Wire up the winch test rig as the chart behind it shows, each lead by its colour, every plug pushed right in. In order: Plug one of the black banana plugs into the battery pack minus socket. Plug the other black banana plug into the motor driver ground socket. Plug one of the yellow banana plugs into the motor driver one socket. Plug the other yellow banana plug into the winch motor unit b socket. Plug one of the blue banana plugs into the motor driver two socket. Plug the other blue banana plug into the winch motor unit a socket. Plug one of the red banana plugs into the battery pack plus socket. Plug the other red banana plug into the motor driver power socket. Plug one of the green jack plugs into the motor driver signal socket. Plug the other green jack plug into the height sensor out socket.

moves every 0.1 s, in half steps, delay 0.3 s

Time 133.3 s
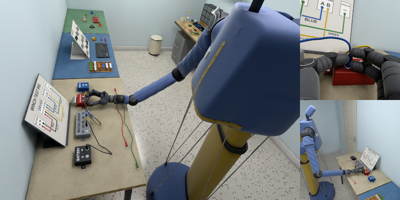C540 R411740521400503494494483598001t500486660i515510660m485511661e586693570

Rt500499499i500502500
Rm500501500
R510488497t500495500i500504500m500504500
R530474500
R556456496504498500500
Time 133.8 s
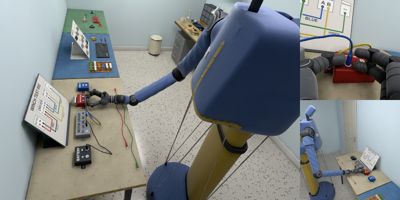C540 R412741521400503494494483598015t500481658i515518660m485519660e587693570

R579444489508494499500e554470563
R589444476518482499500e559458576
R584456467534464498500e559446584
R574466459546452499500e534426598
R565476454554444503500
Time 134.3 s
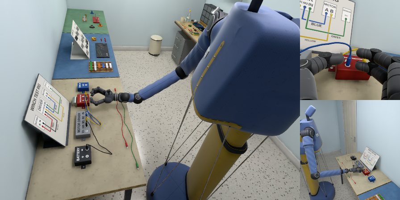C540 R425732520400504491491479597024t500476658i515522660m485522660e599687583

R559484448559440508500
R555490444559436512500
R554494442559436516500
R552494441559434520500
R548498439560432524500
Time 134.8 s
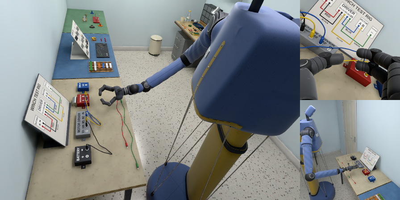C540 R443726507412515454455440566024t500476658i515522660m485523660e599666606

R544498439558432528500
R544498437556432532500e415440523
R544498437554430535500
R542500437554428537500
R542500435553428539500
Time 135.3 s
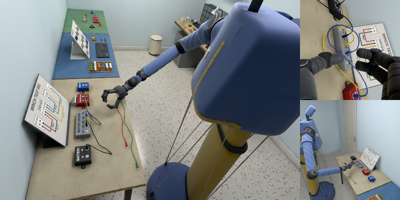C540 R456726491442532425453412498024t500476658i515522660m485523660e582649617

R544498435551426541500
R544496435551426541500
R542498435549424541500
R542498433547424539500e379468454
R542498433547422539500e372466444
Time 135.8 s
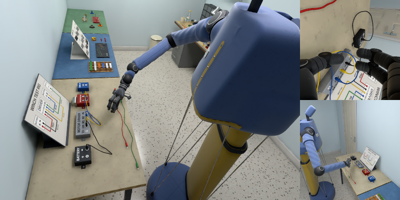C540 R468727475476555420506419442024t500476658i515522660m485523660e559640615

R542498433545420539500e369468430
R544500433544418537500e366472414
R542504433544418535500e363472398
R542508433542420533500e364470384
R540510437542422529500e372474372
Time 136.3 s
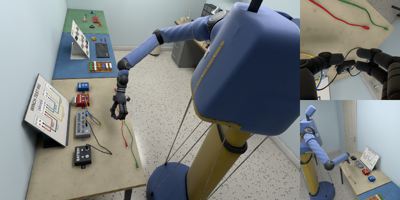C540 R480728459500580440572458445024t500476658i515522660m485523660e529634600

R538516441540424528500e381476359
R536524444538430524500
R537530446535436520500
R533546450531448514500e419478355
R527568458523466509500e442486379
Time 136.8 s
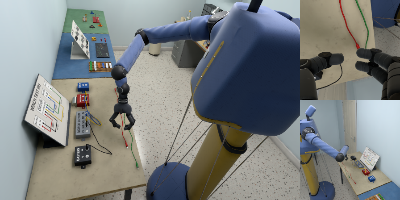C540 R491732445506596473600494500024t500476658i515522660m485523660e499628568

R516570475512482505500e475506423
R509558489
R502534498
hold
R502500498
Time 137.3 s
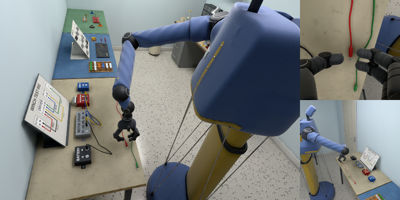C540 R497748436503600493595500533024t500476658i515522660m485523660e488629544

hold
Rt500503500i500499500m500499500
R502500500502498500500
R502502502t500505499i500497499m500497499
R502504504500498500500t500501500i500499500m500499500
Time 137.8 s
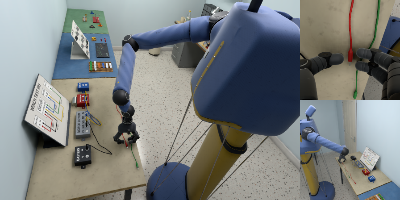C540 R497751436502600493595500533024t500476658i515522660m485523660e488630543

R502504504500498500500t500503499i500497499m500497499
R502506504t500498500i500499500m500500501
R502506500t500501499i500498499m500498499
R502508498t500499501i500500501m500500501
R500508498
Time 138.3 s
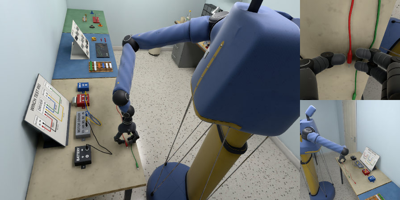C540 R497752437503600494594500534017t500481658i515519660m485520659e489630544

R502508498t500499501
R502506498
R502506498
R502508498
R502508498
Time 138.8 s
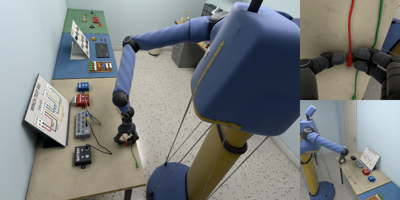C540 R497755437503600494594500534018t500479659i515519661m485520660e489632543

R502498498
hold
Ri500501500
hold
hold
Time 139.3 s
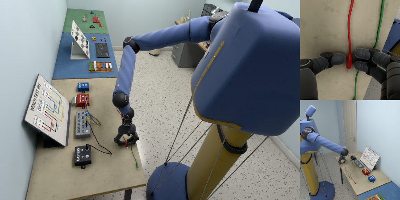C540 R497756437503600494594500534018t500479659i515519660m485520660e489632543

hold
Rt500502500i500498500m500498500
Rt500505500i500495500m500495500
Rm500495500
Rt500504500i500495500m500494500
Rt500503500i500495500m500494500
Rt500503500i500495500m500494500
R502500498t500499500i500495500m500499500
